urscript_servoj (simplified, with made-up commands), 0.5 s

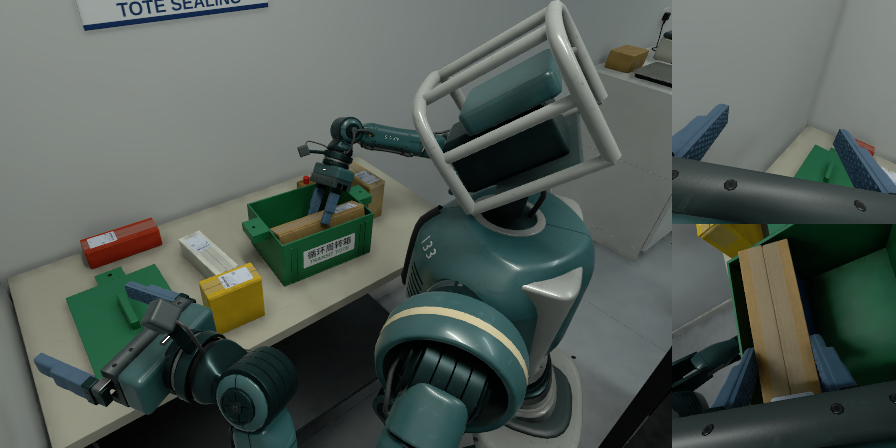R joints 55 63 -45 112 -75 80 -7, 421 -197 124, 5 59 -80, 78 -52 -34, 54. L joints 11 51 39 142 -127 75 20, 416 386 358, 100 0 -7, 0 -100 -4, 110. Torso joints 310. Base. Camera 46 595 763, 31 -74 -60, -91 -41 3
right: servoj([0.9523, 1.0968, -0.7929, 1.9611, -1.3154, 1.3887, -0.1305])
right: rq_move(130)
left: servoj([0.1906, 0.8975, 0.6864, 2.4698, -2.2239, 1.3085, 0.3463])
left: rq_move(0)
set_torso([0.310])
set_base([0.000, 0.000, 0.0000])

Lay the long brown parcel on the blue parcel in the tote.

right: servoj([0.9431, 1.1007, -0.7953, 1.9656, -1.3235, 1.3758, -0.1267])
right: rq_move(95)
set_base([0.000, 0.000, -0.0001])
